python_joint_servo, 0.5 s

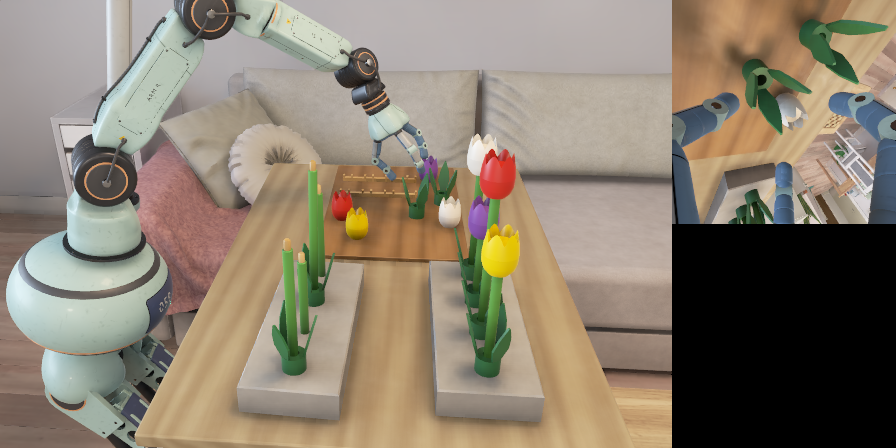R joints -27 23 90 -35 37 56, 585 220 137, 51 -6 -86, 85 -10 51, 86, tips 0 -51 146, 44 26 146, -45 26 146. Torso joints 240. Base. Camera 533 -1145 665, -8 89 -45, 100 8 -1
arm.servo_j([-0.470, 0.408, 1.562, -0.604, 0.642, 0.983])
arm.gripper.move(0.086)
arm.move_thumb(0.000, -0.051, 0.146)
arm.move_index(0.044, 0.026, 0.146)
arm.move_middle(-0.045, 0.026, 0.146)
torso.move(0.240)
base.move(0.000, 0.000, 0.000)

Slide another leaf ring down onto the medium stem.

arm.servo_j([-0.444, 0.530, 1.582, -0.734, 0.511, 1.122])
arm.gripper.move(0.087)
